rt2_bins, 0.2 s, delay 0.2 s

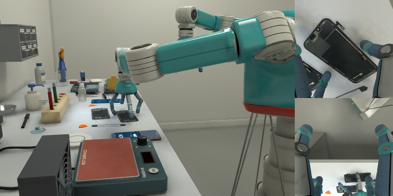R 419 9 175, 0 0 -100, 0 100 0, 126, tips 0 -73 123, 72 0 123, 0 72 123, -72 0 123. L 545 240 18, 0 0 -100, -63 -78 0, 75, tips 0 44 123, 96 0 109, 0 -44 123, -96 0 108. Camera -94 992 319, 56 -79 -24, -81 -58 0

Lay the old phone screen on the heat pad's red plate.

0 128 128 128 128 128 128 0 128 128 128 128 128 128 128 128 128 128 128 128 128 128 126 128 128 128 103 128 128 128 128 128 128 128 128 128 128 128 128
